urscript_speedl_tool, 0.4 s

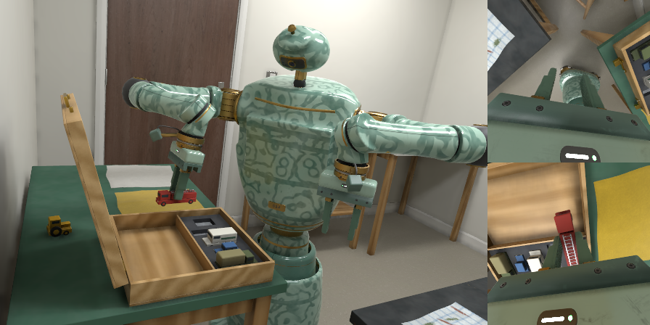R -131 344 894, -16 98 -9, -49 0 87, 24. L 244 327 734, 0 100 -1, -92 0 40, 44. Base. Camera 464, 3 26 96, 99 -12 0

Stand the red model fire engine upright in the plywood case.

speedl(in_tool([-0.154, -0.122, 0.014, -0.02, 0.00, 0.11]), a=5) # right
rq_move(204) # right
speedl(in_tool([0.000, 0.000, 0.000, 0.00, 0.00, 0.00]), a=5) # left
rq_move(153) # left
set_base([0.000, 0.000, 0.000])
